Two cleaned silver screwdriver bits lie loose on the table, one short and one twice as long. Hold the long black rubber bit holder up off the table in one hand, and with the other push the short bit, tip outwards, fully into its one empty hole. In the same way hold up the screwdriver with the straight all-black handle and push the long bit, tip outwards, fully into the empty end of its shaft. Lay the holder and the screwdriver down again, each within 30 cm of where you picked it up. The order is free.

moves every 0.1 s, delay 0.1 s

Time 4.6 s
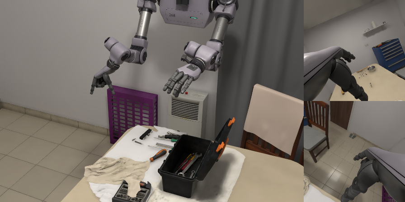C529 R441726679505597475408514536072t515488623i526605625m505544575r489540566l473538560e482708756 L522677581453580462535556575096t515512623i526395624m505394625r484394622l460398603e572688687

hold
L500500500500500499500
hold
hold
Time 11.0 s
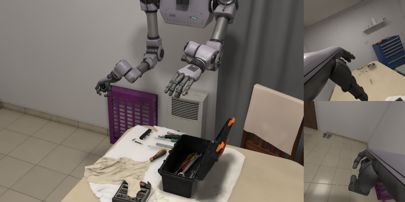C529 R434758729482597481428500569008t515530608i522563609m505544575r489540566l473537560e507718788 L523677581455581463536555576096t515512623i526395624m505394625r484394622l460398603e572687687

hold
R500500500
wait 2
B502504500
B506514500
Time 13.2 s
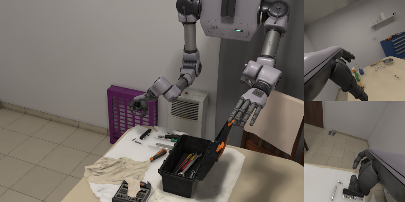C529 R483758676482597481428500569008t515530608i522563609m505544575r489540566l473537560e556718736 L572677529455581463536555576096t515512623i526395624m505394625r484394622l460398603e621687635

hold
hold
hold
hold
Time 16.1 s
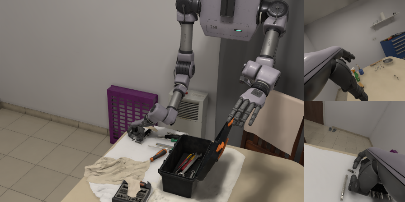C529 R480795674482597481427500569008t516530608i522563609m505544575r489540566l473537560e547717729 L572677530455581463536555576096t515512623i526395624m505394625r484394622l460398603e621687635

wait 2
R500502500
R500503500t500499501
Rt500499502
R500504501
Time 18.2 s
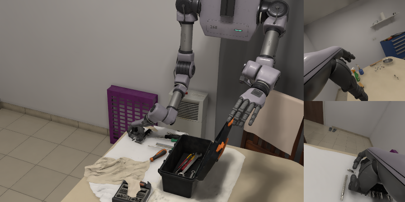C529 R480795674482597481427500569004t516533609i522560609m505544575r489540566l473537560e547717729 L572677529455581463536555576096t515512623i526395624m505394625r484394622l460398603e621687635

Rt500502500i500495500
Rt500502500i500495500
Rt500503500i500495500
Rt500504500i500495500
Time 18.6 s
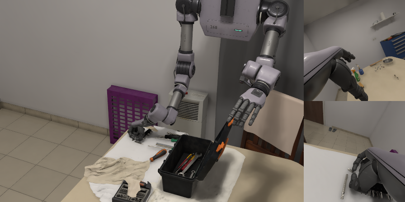C529 R480795674482597481428500569000t516535608i521554610m505544575r489540566l473537560e547717729 L572677529455581463536555576096t515512623i526395624m505394625r484394622l460398603e621687635

Ri500495500
Rt500504500i500495499
Rt500500499i500499499
Rt500503498i500497497m500500498r500500499l500500499
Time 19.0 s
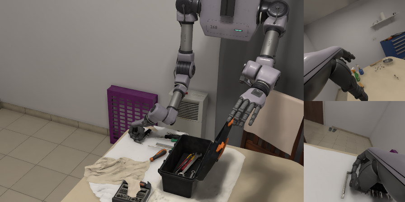C529 R480795674482597481428500569000t516537609i521550610m505544575r489540566l473537560e547717729 L572677529455581463536555576096t515512623i526395624m505394625r484394622l460398603e621687635

Rt500505498i499495497m500500497r500500497l500500497
Rm500500497
Rm500500497r500500497l500500497
Rt501505498m500500497r500500497l500500498
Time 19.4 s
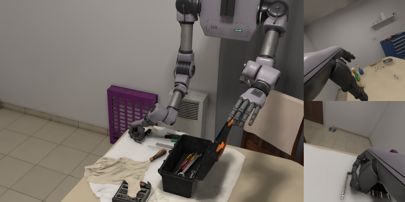C529 R480795674482597481428500569000t515538608i521549610m505544572r489540564l473537557e547717729 L572677529455581463536555576096t515512623i526395624m505394625r484394622l460398603e621687635

Rm500500497r500500497l500500498
Rm500500497r500500497l500500498
hold
Rm500500497r500501498l500501498
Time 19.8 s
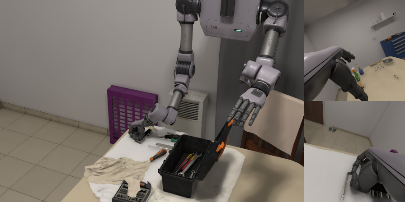C529 R480795674482597481428500569000t515538608i521549610m505544567r489540559l473538554e547717729 L572677529455581463536555576096t515512623i526395624m505394625r484394622l460398603e621687635

Lt500501500i500498500
Lt500507497i501491495m500495497r500498499
Rm500501499r500501499l500501499 Lt500516492i502481489m500490494r499492495l499495497
Lt500520488i503477484m500482488r498482489l497487490
Lt500518487i502481484m500481486r498481487l496481483
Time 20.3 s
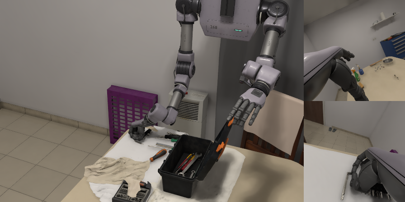C529 R480795674482597481428500569000t515538608i521549610m505544565r488542558l473539553e547717729 L572677529455581463536555576096t515527616i528378617m505383619r483385617l459393600e621687635

Li501490489r498483486l496482482
Li501495493m500491492
Lm500495495r499494494
hold
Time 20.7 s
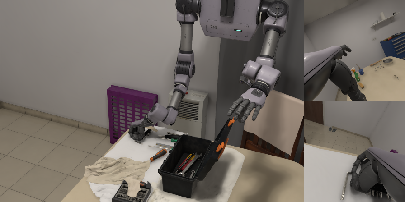C529 R480795674482597481428500569000t515538608i521549610m505545565r488542558l472539552e547717729 L572677529455581463536555576096t515537607i529368605m505368606r481368603l455375582e621687635

hold
hold
hold
R500499501 L499498500503498504500t500497502i500503504m500503504r500504504l501503504
R500497501m500499502r500500501l500500501 L498495500506497509500t500493505i499507507m500507507r501507507l501506508
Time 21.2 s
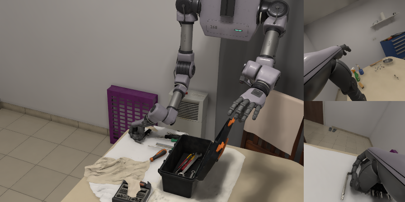C529 R480795674482597481428500569000t515538608i521549610m505545565r488542558l472539552e547717729 L572677529453581463534554577096t515537607i529368605m505367606r481368603l455376583e621687635

R499494500r500500502 L496491500510494515500t500492508i499510509m500510509r501510509l502508510
R500491499r500499502l500500502 L496487499514492520500t500489508i499511508m500511508r501511509l502509510
R500486498m500500501 L495484499517490525500t500489506i499511508m500511508r501511508l502510509
R501481496500498499500 L496482498519489528500t500489505i499511508m500511508r501511507l501505504
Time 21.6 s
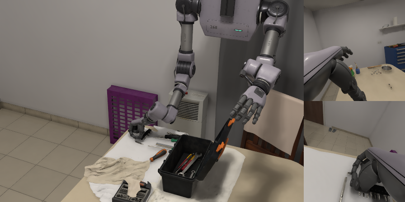C529 R480790674482597481428500569000t515538608i521549610m505544567r488541560l473539554e548717730 L569671530435570472509544590096t515525617i527381616m505380617r483381614l458387595e621686634

R501477487499493496500 L496481497520489529500t500501500i500499499m500499499r500504502l500502502
R501474477498487493500 L497481497520490529500t500498501i500500499m500499498r500502501l500502501
R502473464497479491500 L498482496519491527500t500507497i500503502m500503502r500502501l501503503
R504476455497473489500 L499485497516492523500t500501498i500503502m500504503r500503502l501503503
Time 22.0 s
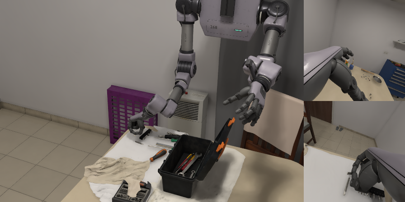C529 R481780664495597477416509554000t515538608i521549610m505544567r488541560l473539555e549717730 L567662529413545478482513598096t515522618i527384618m505383619r483386617l459391598e621684633

R505478449496469490500 L500489497512493517500t500498500i500503502m500504503
R505479450495467491500 L499492498508496511500t500496501i500503502m500502502
R507478450494465493500 L500496499504498506500i500499500m500500501
R507476451493465496500 Lt500494502i500502501m500502501
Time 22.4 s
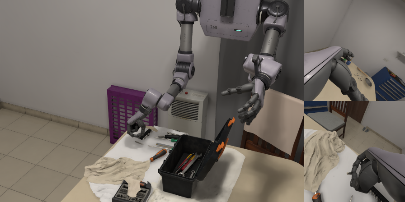C529 R484770642520595474403523508000t515538608i521549610m505544567r488541560l473539555e544716721 L567658528408531477475496597096t515520618i527388621m505387622r483388619l459394601e620684633

R508475453493465499500 L500500500t500499501m500501500
R507475454492465501500 Lt500499500m500502500
R507474454491466503500 Lt500495502i500504502m500502501
R507473456490467505500 Lt500500501i500500501m500499500
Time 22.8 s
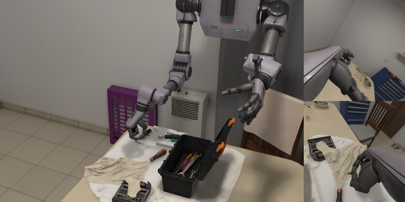C529 R488759622531592478412519456000t515538608i521549610m505544567r488541560l473539555e540713712 L567658528408531477474496597096t515517620i526390621m505389622r483388619l459394601e620684633

R507472457489467507500 Lt500499501i500499500m500501500
R506472458488469509500 Lt500502499m500499499
R505469458487469511500
R504468459486471512500 Lm500499500
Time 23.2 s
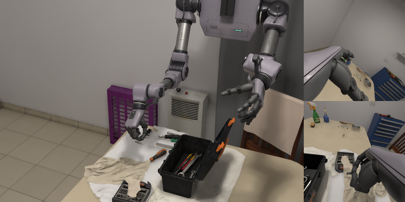C529 R491746604530593477442499418000t515538608i521549610m505544567r488541560l473539555e534708703 L567658528408531477474496597096t515517620i527389621m505388622r483388619l459394601e620684633

R503465459485472514500 Lt500501500
R503464460484474515500
R502464463483477515500
R501468468484481514500
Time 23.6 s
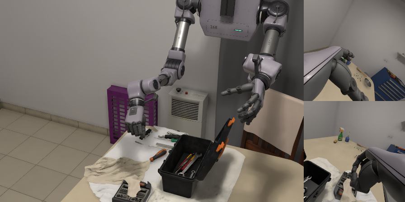C529 R492731586520592466481469407000t515538608i521549610m505544567r488541560l473539555e528701694 L567658528408531477474496597096t515518620i527389621m505388622r483388619l459394601e620684633

R500476477488487511500
R500485485492492507500
R500493493496496503500
hold
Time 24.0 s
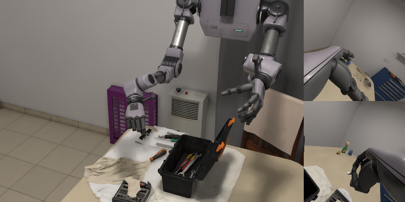C529 R492723578514589456498456410000t515538608i521549610m505544567r488541560l473539555e525697689 L567658528408531477474496597096t515518620i527389621m505388622r483388619l459394601e620684633

R500500500
hold
R500500500 B500499500
B500497501
B501494503
